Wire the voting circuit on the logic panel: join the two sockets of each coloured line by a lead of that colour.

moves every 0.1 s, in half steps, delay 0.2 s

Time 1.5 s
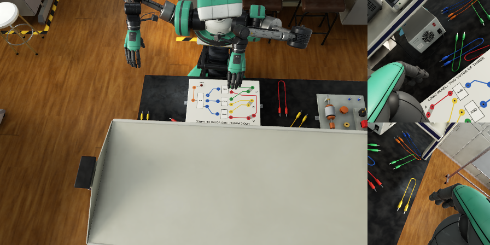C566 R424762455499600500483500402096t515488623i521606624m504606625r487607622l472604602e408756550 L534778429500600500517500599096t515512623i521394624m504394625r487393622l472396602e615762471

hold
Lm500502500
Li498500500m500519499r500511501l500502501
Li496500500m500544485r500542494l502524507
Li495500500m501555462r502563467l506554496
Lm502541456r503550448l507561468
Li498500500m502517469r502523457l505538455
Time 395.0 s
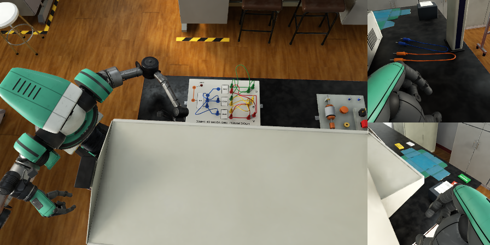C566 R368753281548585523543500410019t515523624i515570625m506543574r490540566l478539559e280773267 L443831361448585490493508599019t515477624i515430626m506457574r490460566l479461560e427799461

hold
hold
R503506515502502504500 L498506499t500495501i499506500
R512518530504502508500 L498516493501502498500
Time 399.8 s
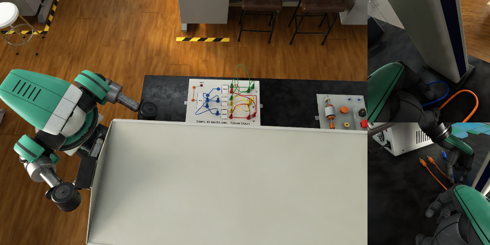C566 R412833351549584522542499409019t515523624i515570625m506543574r490540566l478539559e357767287 L425845304478597513552500585006t515469624i516440625m506457574r490460566l478461560e427802395

Lt500499500i501504500e502494501
L498500499i501505500
hold
Li500505500
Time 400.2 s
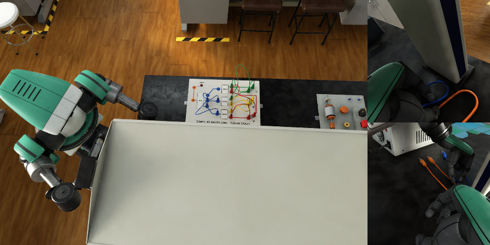C566 R412833351549584522542500409019t515523624i515570625m506543574r490540566l478539559e357767287 L425845303478597513552500585002t515467625i516444625m506457574r490460566l478461560e427802395

Li500505499
Li501505499
Lt500494499i501504499
Lt500489497i501507497m501500498r500499498l501499498
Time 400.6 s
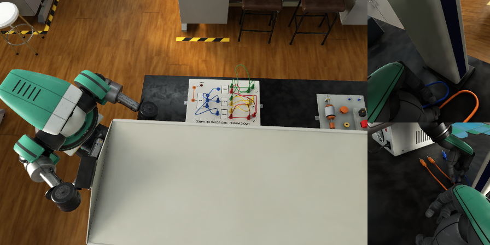C566 R412833350549584522542500409019t515523624i515570625m506543574r490540566l478539559e357767287 L425845303478597513552500585000t515468625i517450625m506457574r490460566l478461560e427802395

Lt501484495i502511495m501500497r500500497l501499497
Lt501485496i502511495m500500497r500500497
L500500500m500500497r500500497l501500497
Lm500500497r500500497
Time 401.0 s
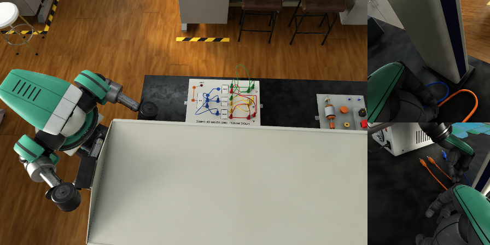C566 R412833350549584522542500409019t515523624i515570625m506543574r490540566l478539559e357767287 L425845303478597513552500585000t515465624i518455623m506457572r490459564l479461558e427802395

Lt501484495i501509496m500500497r500500497l500500498
Lm500500497r500500497l500500498
Lm500500497l500500498
Lt501486496i501508497
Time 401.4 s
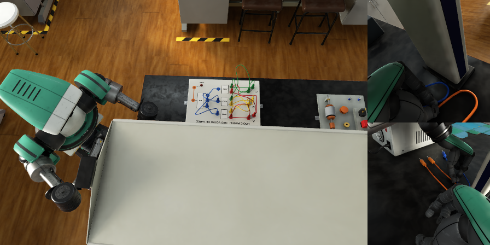C566 R412833350549584522542500409019t515523624i515570625m506543574r490540566l478539559e357767287 L425845303478597513552500585000t515465625i518456623m506457568r490460561l479460555e427802395

Lt501493498i500498500m500500502r500500502l501500502
L500502500t500503499i498485502m500500506r500500506l500500503
Lt500508500i498482501m500500506l500501503
Lt500509500m500500506
